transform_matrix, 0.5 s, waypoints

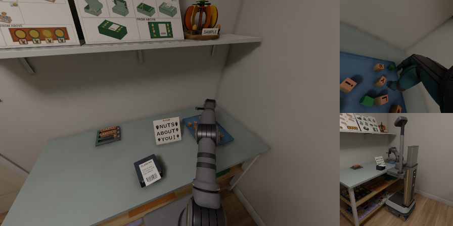R 600 -398 89, 6 -6 -100, 73 -68 8, 17, tips 13 19 104, 13 61 105, 5 36 63. Base. Camera 21 127 676, 74 -28 -62, -36 -93 0
matrix: 0.684 0.728 0.059 0.600 0.730 -0.681 -0.059 -0.398 -0.003 0.083 -0.997 0.089; gripper: 0.017; thumb: 0.013 0.019 0.104; index: 0.013 0.061 0.105; middle: 0.005 0.036 0.063
base: 0.000 0.000 0.000

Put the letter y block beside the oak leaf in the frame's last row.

matrix: 0.684 0.728 0.058 0.603 0.730 -0.681 -0.058 -0.400 -0.002 0.082 -0.997 0.035; gripper: 0.018; index: 0.013 0.060 0.105; middle: 0.005 0.036 0.062
